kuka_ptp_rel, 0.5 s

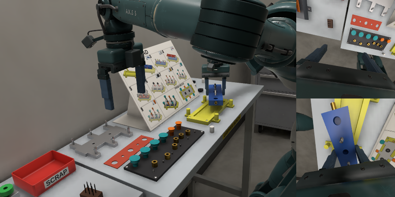R joints 80 46 -93 122 -101 85 -36, 360 -151 62, -1 0 -100, 92 40 -1, 56. L joints 3 104 8 111 107 -96 23, 348 433 248, 0 0 -100, 0 -100 0, 110. Torso joints 429. Base. Camera -67 893 468, 57 -75 -35, -81 -58 -8

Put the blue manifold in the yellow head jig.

R: PTP_REL {A1 -2.83, A2 -10.96, A3 0.87, A4 -3.39, A5 -2.75, A6 1.28, A7 26.99}
R: GRIP(41.9)
